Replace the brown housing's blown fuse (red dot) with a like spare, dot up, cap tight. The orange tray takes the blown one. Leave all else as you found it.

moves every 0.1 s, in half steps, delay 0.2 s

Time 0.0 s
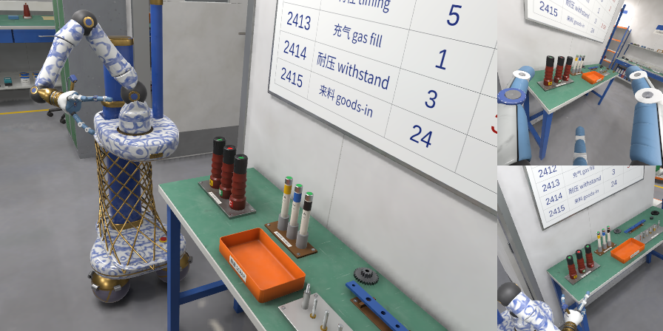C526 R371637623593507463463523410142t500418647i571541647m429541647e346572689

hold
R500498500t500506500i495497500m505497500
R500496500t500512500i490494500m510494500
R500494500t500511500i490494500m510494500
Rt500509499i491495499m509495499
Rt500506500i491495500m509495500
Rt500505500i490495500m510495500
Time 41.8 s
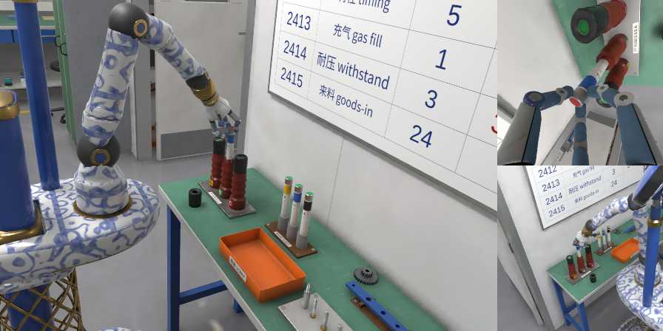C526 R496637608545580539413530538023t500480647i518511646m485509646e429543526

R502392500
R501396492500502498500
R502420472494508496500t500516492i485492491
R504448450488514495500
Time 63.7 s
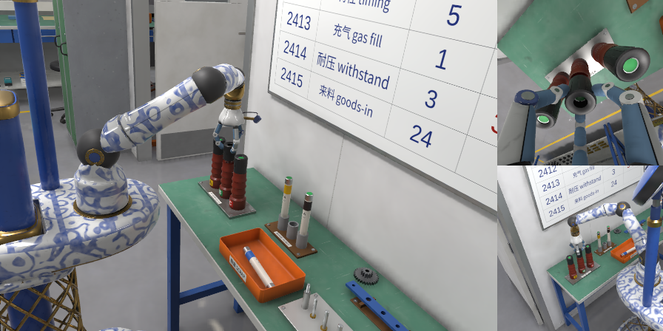C526 R497656608500600500439500421039t500473645i524514646m476514646e481580530

R500502498
R500504498
R500508500
hold
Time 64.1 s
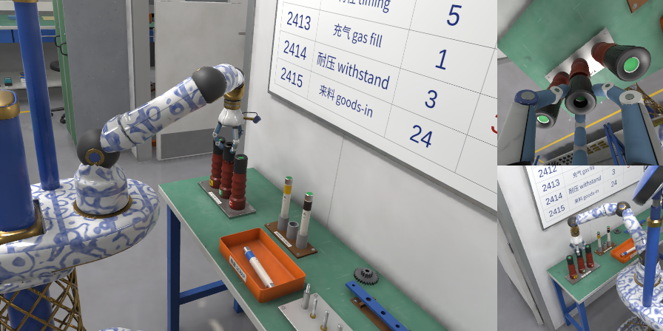C526 R497657608500600500439500421039t500473645i524514646m476514646e481580530

hold
hold
R498502500500544500500
R498502500500590500500i466482479m533481480e486484507
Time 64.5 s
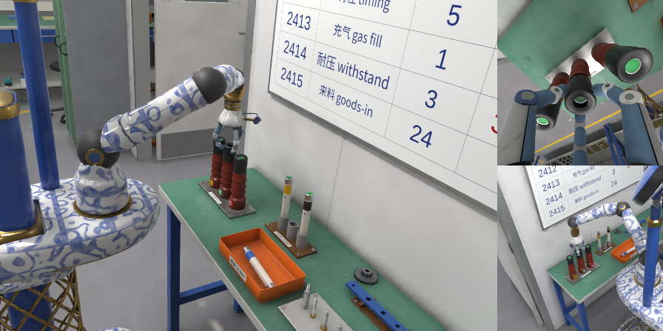C526 R497657608500600500439500421039t500473645i524514646m476514645e481580530

R498504500500606500500
R496502500500606500500
R496502500500608500500
R496504500500608500500
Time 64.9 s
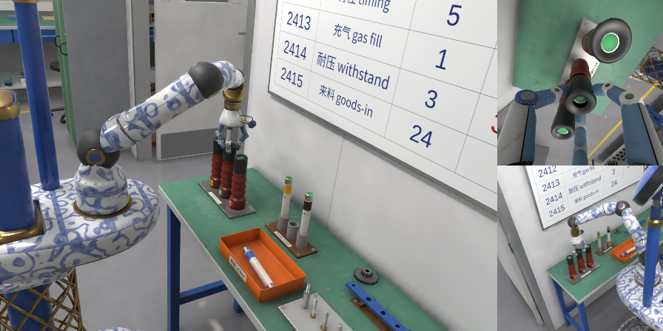C526 R497658608500600500404500470039t500473645i524514646m476514645e478577531

R496504502500608500500e481482513
R496502502500608500500
R496502502500608500500
R496504502500608500500
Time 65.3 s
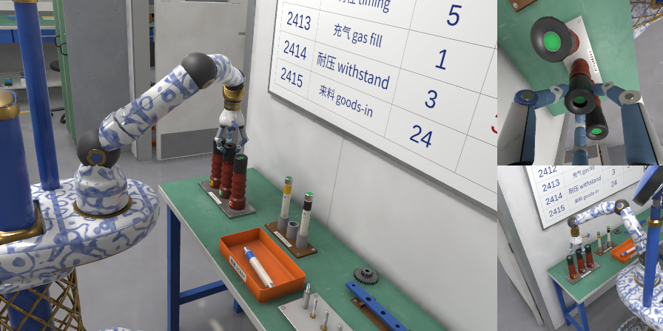C526 R497658608500600500412500548039t500472645i524513646m476514645e473572534

R496502504500608500500
R496502504500608500500e479488518
R498502504500608498500
R498502504500608498500
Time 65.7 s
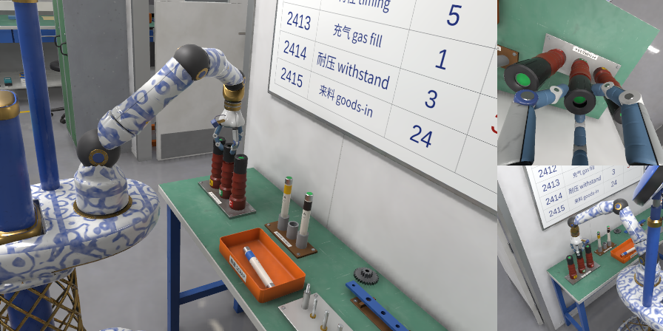C526 R497658608500600500474500597039t500472645i524513646m476514645e468568538

R498502504500608500500
R500502504500608500500
R500502504500608500500e483492515
R500502504500608498500
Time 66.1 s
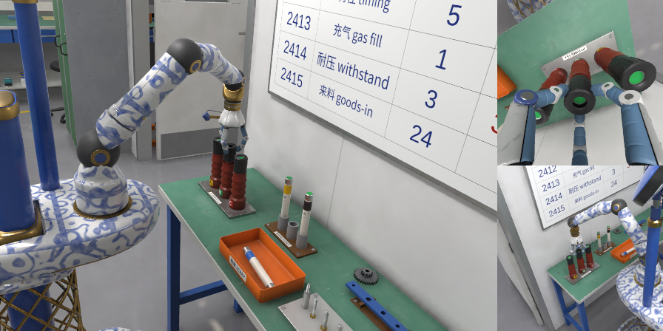C526 R497658609500600500551500586039t500472645i524514645m475513646e463565541

R500502502500608498500i466484479m534483479
R502502502500608498500
R502502502500608500500
R502502502500608500500
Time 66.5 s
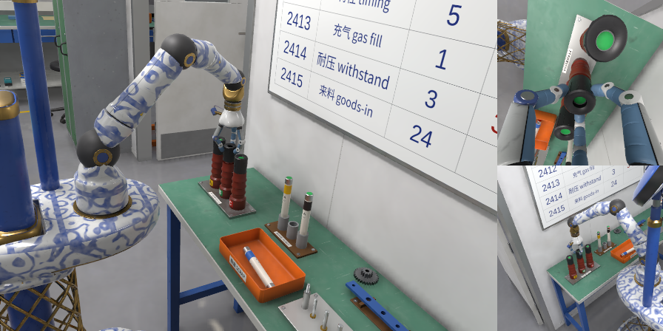C526 R497658609500600500597500523039t500472645i523514645m475514646e459563545

R502502502500608498500
R502502500500608498500e485496511
R502502500500608498500
R502502498500608500500
